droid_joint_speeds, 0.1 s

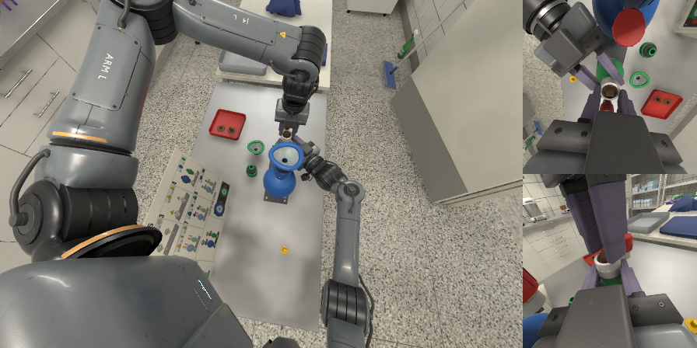R joints 38 -10 -37 53 -52 4 9, 516 273 923, 6 99 -14, 100 -6 0, 38. L joints 115 40 -126 97 -69 17 5, 516 275 970, 0 0 -100, -64 77 0, 32. Torso joints 399. Base. Head 49 67. Camera 198 44 1507, 25 29 -92, 76 -65 0

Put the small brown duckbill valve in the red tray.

[0.00, 0.00, 0.00, 0.00, 0.00, 0.00, 0.00, 1.00, -0.01, 0.00, 0.00, 0.00, 0.00, 0.00, 0.00, 1.00, 0.000, 0.000, 0.000, 0.00, 0.00, 0.00]
